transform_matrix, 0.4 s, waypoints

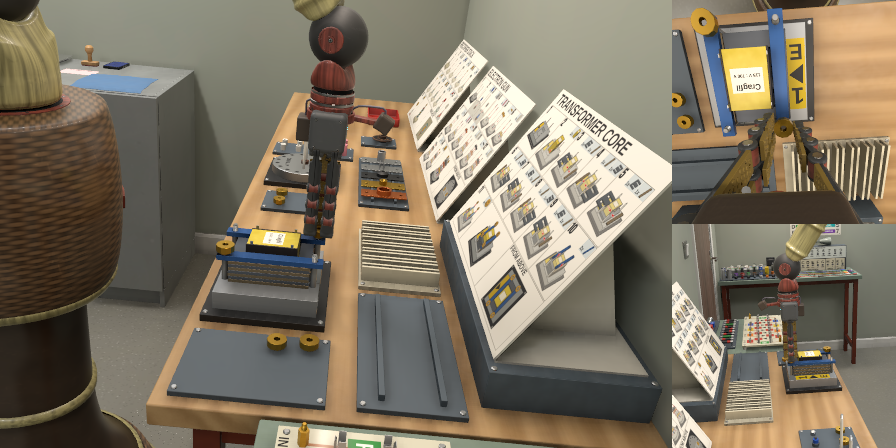R 466 -341 106, -1 1 -100, 45 89 0, 24. Base. Camera 113 -1156 498, 39 83 -41, 92 -39 9
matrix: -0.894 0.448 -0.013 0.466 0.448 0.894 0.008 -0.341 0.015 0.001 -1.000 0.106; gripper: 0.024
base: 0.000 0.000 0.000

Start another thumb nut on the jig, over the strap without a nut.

matrix: -0.886 0.463 -0.009 0.467 0.463 0.887 0.004 -0.342 0.009 -0.001 -1.000 0.106; gripper: 0.039
